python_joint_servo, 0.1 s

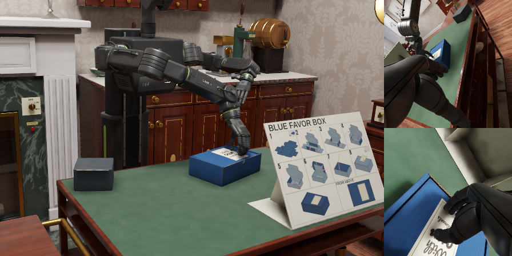R joints 94 7 -116 82 66 -63 80, 561 29 84, -12 -11 -99, 99 8 -13, 36, tips 12 15 104, 17 63 105, 3 64 105, -10 65 102, -23 66 92. L joints 111 119 -114 131 118 -65 -60, 287 331 168, 7 -16 -99, -41 89 -17, 81, tips 13 10 104, 18 -88 105, 3 -89 105, -10 -89 102, -23 -86 87. Torso joints 696. Base. Camera 1531 -1124 556, -70 67 -26, 68 73 4
right.servo_j([1.646, 0.114, -2.016, 1.423, 1.144, -1.095, 1.396])
right.gripper.move(0.036)
right.move_thumb(0.012, 0.015, 0.104)
right.move_index(0.017, 0.063, 0.105)
right.move_middle(0.003, 0.064, 0.105)
right.move_ring(-0.010, 0.065, 0.102)
right.move_little(-0.023, 0.066, 0.092)
left.servo_j([1.942, 2.084, -1.996, 2.288, 2.055, -1.134, -1.042])
left.gripper.move(0.081)
left.move_thumb(0.013, 0.010, 0.104)
left.move_index(0.018, -0.088, 0.105)
left.move_middle(0.003, -0.089, 0.105)
left.move_ring(-0.010, -0.089, 0.102)
left.move_little(-0.023, -0.086, 0.087)
torso.move(0.696)
base.move(0.000, 0.000, 0.000)

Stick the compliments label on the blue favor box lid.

right.servo_j([1.639, 0.111, -2.019, 1.417, 1.147, -1.092, 1.390])
right.move_index(0.018, 0.064, 0.106)
right.move_middle(0.003, 0.064, 0.106)
right.move_ring(-0.010, 0.064, 0.102)
left.servo_j([1.943, 2.082, -1.996, 2.285, 2.056, -1.134, -1.041])
left.move_middle(0.003, -0.088, 0.106)
